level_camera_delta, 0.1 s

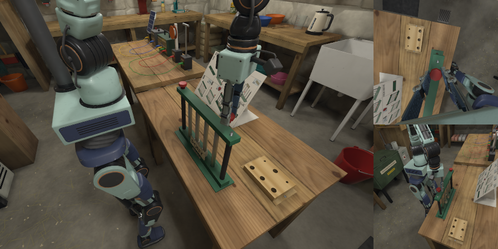R 119 301 393, 1 100 0, -60 1 -80, 34. Base. Camera 621, -1 65 76, 100 1 0

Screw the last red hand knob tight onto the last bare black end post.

R493504489499492501490
